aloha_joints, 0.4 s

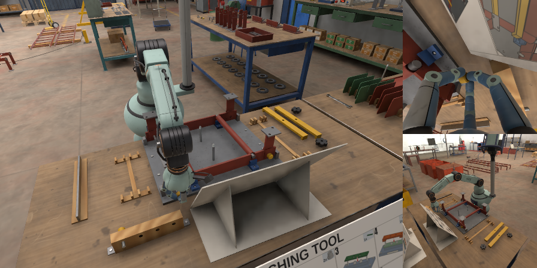R joints 5 51 58 0 70 55, 609 -57 62, -12 -1 -99, 50 -87 -5, 9, tips 0 -19 146, 1 1 144, -15 8 146. Torso joints 279. Base. Camera 1114 -156 676, -76 28 -58, 37 93 -4
[0.084, 0.897, 1.010, -0.008, 1.221, 0.965, 0.06, 0.000, -0.019, 0.146, 0.001, 0.001, 0.144, -0.015, 0.008, 0.146, 0.279, 0.000, 0.000, 0.000]

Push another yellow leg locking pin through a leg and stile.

[0.080, 0.970, 0.873, -0.023, 1.366, 0.949, 0.00, 0.000, -0.009, 0.140, 0.000, 0.000, 0.143, -0.008, -0.002, 0.140, 0.279, 0.000, 0.000, 0.000]
